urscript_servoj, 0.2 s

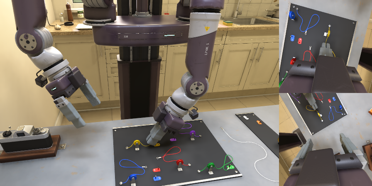R joints 26 36 28 107 -110 -30 16, 392 -234 141, 17 44 -88, 94 -34 1, 94. L joints -19 61 25 85 -83 -28 17, 419 -46 27, 2 -50 -87, -100 -4 0, 2. Torso joints 814. Base. Camera 825 -155 454, -85 14 -52, 16 99 1
servoj([0.4552, 0.6233, 0.4966, 1.8710, -1.9213, -0.5288, 0.2781]) # right
rq_move(0) # right
servoj([-0.3342, 1.0725, 0.4447, 1.4776, -1.4516, -0.4866, 0.2955]) # left
rq_move(250) # left
set_torso([0.814])
set_base([0.000, 0.000, 0.0000])

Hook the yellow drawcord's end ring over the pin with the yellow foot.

servoj([-0.3359, 1.0809, 0.4436, 1.4705, -1.4506, -0.4861, 0.2962]) # left
rq_move(255) # left
set_base([0.000, 0.000, 0.0002])
